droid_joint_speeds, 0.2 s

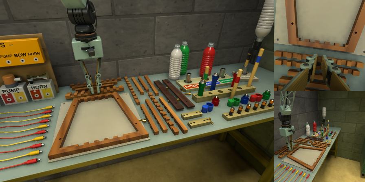R joints 22 63 79 0 37 -21, 889 -342 42, 0 -1 -100, 0 100 -1, 14. Torso joints 221. Base. Camera 152 -356 429, 84 -23 -50, -27 -96 -2

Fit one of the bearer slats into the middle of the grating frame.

[0.01, -0.13, 0.08, 0.04, 0.04, -0.40, 1.00, 0.000, 0.000, 0.000, 0.00]
